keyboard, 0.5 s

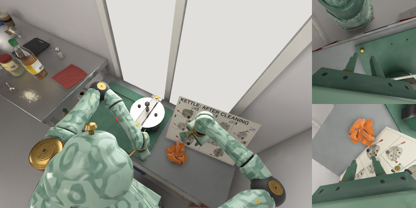R 214 797 283, 1 100 1, -52 0 85, 44. L -55 906 241, 0 100 0, -51 0 86, 37. Base. Camera 966, 2 85 53, 100 -2 0

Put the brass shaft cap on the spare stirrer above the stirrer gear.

L> a1 f15 s8
